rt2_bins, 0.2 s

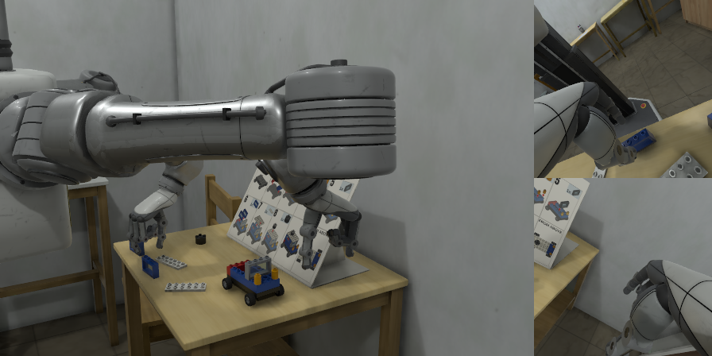R 522 -286 195, 2 9 -100, 99 -14 0, 56, tips 11 2 134, 16 100 136, 7 47 80, -11 43 71. L 390 232 76, 0 -1 -100, 100 6 0, 25, tips 14 -22 134, 16 -80 136, 7 -47 80, -11 -44 71. Base. Camera -83 -928 566, 57 78 -25, 81 -59 0

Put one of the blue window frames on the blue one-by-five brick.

0 128 128 128 128 128 128 119 128 128 128 128 128 128 128 128 128 128 128 128 128 128 127 128 128 126 192 128 128 128 128 128 128 128 128 128 128 128 128 128 128 128
